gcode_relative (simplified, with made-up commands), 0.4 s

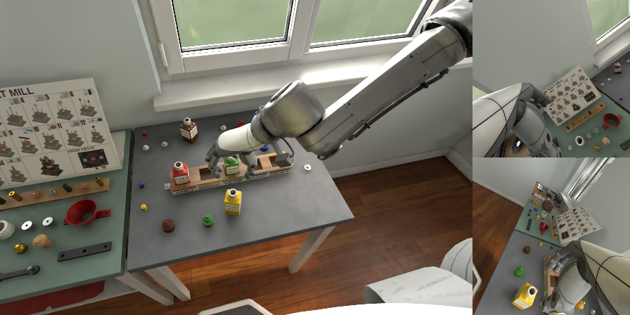R 449 -83 189, 0 0 -100, 40 92 0, 56, tips 13 15 134, 26 87 136, 7 87 136, -11 44 71. L 442 514 482, 0 0 -100, -100 0 0, 104, tips 9 10 133, 25 -112 135, 7 -113 135, -11 -113 131. Base. Head -13 51. Camera 129 -17 656, 61 -14 -78, -23 -97 0

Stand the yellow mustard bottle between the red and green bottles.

T1 G91 G1 X-1.1 Y0.2 Z-58.5 A-0.2 B0.3 C-0.5 S56.3
T2 G91 G1 X-0.4 Y0.8 Z-0.2
